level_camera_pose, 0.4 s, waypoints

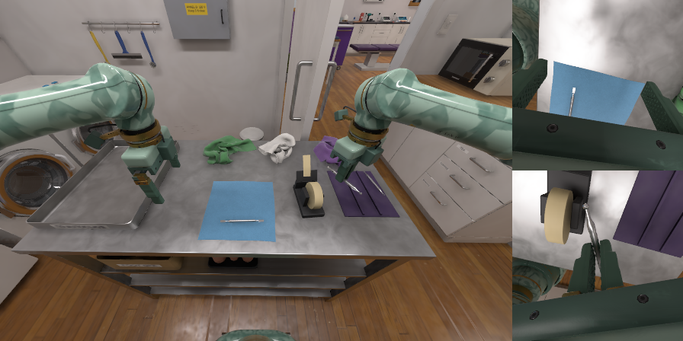R 230 332 311, 0 100 0, 87 0 49, 8. L -223 319 287, 0 100 -1, -1 1 100, 110. Base. Head 0 45. Camera 478, 0 71 71, 100 0 0
R558583328500600500587500549008 L444580322500600499499501600110 B500500500 E500500

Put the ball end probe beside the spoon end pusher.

R532583323500600500556500583006
